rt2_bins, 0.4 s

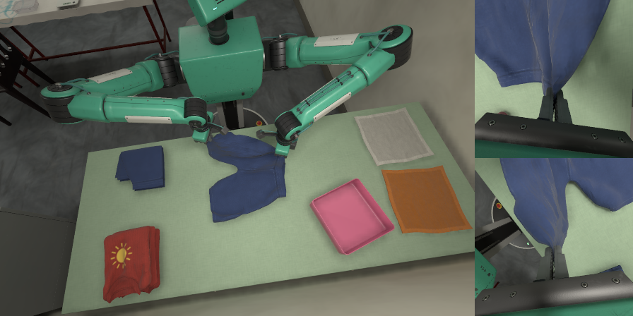R 376 -99 201, -11 3 -99, 92 -37 -12, 3. L 462 185 140, 0 1 -100, -91 40 1, 4. Base. Camera 819 6 947, -41 0 -91, 13 99 -6

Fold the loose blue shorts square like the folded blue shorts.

0 177 120 130 133 139 152 255 145 126 125 133 143 148 241 128 128 128
